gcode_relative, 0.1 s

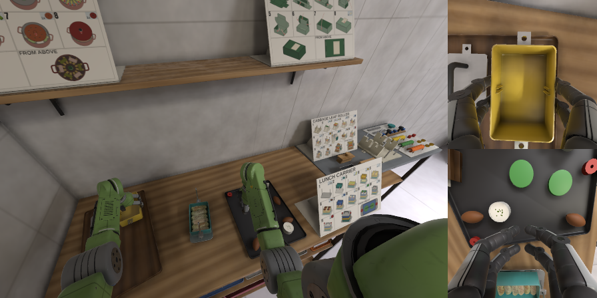R 492 -274 950, 0 0 -100, -99 14 0, 7, tips 18 -11 147, 18 11 147, -18 11 147, -18 -12 146. L 705 284 914, 30 9 -95, 18 -98 -3, 94, tips 18 56 148, 18 -54 147, -18 -54 147, -18 56 147. Base. Camera 116 -27 1690, 72 -25 -65, -32 -95 0

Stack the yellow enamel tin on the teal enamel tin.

T1 G91 G1 X0.0 Y0.0 Z0.0 A0.0 B0.0 C0.0 S6.5
T2 G91 G1 X-7.6 Y-10.8 Z11.2 A-0.1 B0.0 C-1.0 S79.0
